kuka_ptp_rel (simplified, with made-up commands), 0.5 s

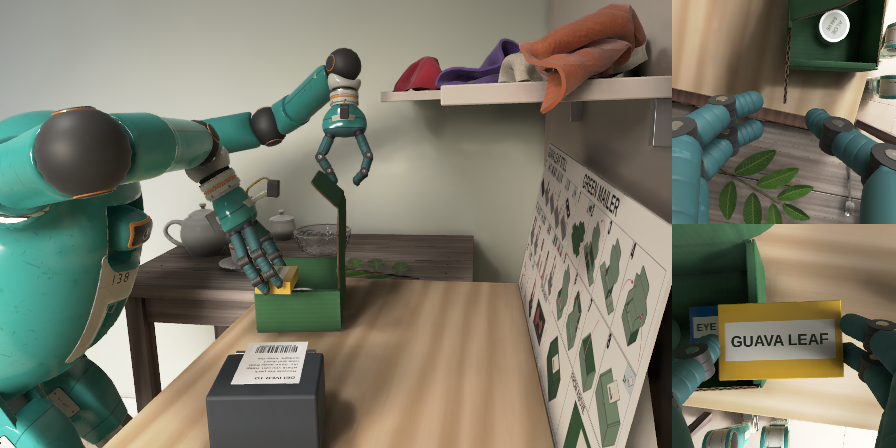R joints 108 76 -70 140 -108 87 2, 448 -170 924, 47 -1 -88, -2 -100 0, 84, tips 0 -54 146, 12 47 147, -12 47 146. L joints 108 58 -48 83 -77 101 -127, 558 127 1034, -1 -31 -95, -100 2 1, 30, tips 0 24 146, 12 -23 147, -12 -23 147. Torso joints 393. Base. Camera 595 -1070 1192, -5 98 -21, 100 4 -4

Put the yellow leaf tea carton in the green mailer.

R: PTP_REL {A1 3.69, A2 -22.98, A3 -4.83, A4 -9.23, A5 -5.52, A6 6.13, A7 11.57}
R: GRIP(69.5)
L: PTP_REL {A1 -0.58, A2 -0.17, A3 -0.21, A4 0.06, A5 -0.16, A6 -0.37, A7 -0.09}
L: GRIP(30.0)
SET_torso({t1 3.0})
